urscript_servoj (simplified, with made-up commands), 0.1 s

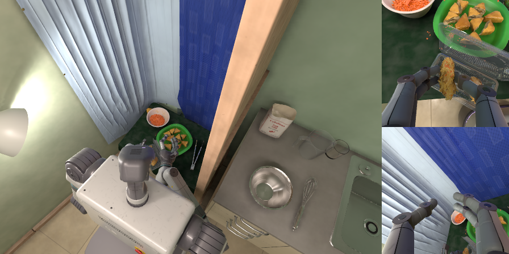R joints 16 15 -62 117 127 45 11, 461 144 414, 89 44 -9, 29 -72 -64, 30, tips 0 -24 146, 12 23 147, -12 23 147. L joints -12 9 -5 95 7 -40 90, 440 326 79, 52 -6 -85, -11 -99 0, 22, tips 0 21 146, 12 -17 146, -12 -19 147. Torso joints 195. Camera 3 -191 1605, 43 20 -88, 50 -87 5
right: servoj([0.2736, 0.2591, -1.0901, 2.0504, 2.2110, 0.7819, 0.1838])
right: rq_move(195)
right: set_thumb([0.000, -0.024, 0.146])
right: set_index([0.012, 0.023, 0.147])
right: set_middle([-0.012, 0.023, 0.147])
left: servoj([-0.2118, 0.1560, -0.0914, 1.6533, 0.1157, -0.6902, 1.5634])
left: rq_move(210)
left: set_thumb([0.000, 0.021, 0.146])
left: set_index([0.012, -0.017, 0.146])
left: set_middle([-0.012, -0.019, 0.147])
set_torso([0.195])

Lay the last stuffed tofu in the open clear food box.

right: servoj([0.2956, 0.2461, -1.1122, 1.9914, 2.2689, 0.8206, 0.1329])
right: rq_move(194)
left: servoj([-0.2184, 0.1367, -0.0972, 1.6537, 0.0942, -0.6866, 1.5674])
left: rq_move(239)
left: set_thumb([0.000, 0.018, 0.145])
left: set_index([0.012, -0.015, 0.146])
left: set_middle([-0.012, -0.016, 0.146])
